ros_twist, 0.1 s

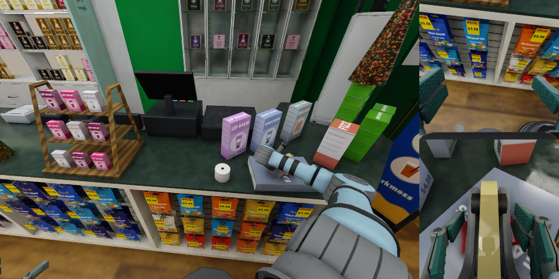R 279 -661 83, -7 -78 -62, -100 8 0, 74. L 527 234 72, 62 -53 -58, -62 -78 5, 120. Camera 88 -56 596, 63 -52 -58, -64 -77 0

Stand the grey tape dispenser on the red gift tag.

right_twist: {linear: {x: -0.002, y: 0.016, z: 0.051}, angular: {x: 0.00, y: 0.00, z: 0.00}}
right_gripper: {position: 0.090}
left_twist: {linear: {x: 0.000, y: 0.000, z: 0.000}, angular: {x: 0.00, y: 0.00, z: 0.00}}
left_gripper: {position: 0.120}
